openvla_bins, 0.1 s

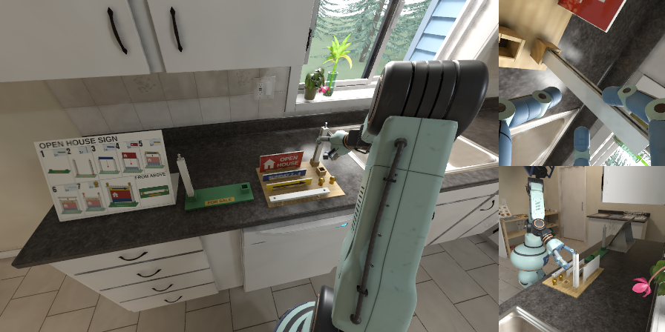R 336 -90 825, -15 -1 99, -12 -99 -3, 49, tips 0 -32 147, 28 16 147, -28 16 147. Base. Head -37 41. Camera 634, 0 -75 -66

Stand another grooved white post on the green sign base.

128 128 128 128 128 128 87 128 128 128 128 128 128 128 128 128 128 128 128 128 128
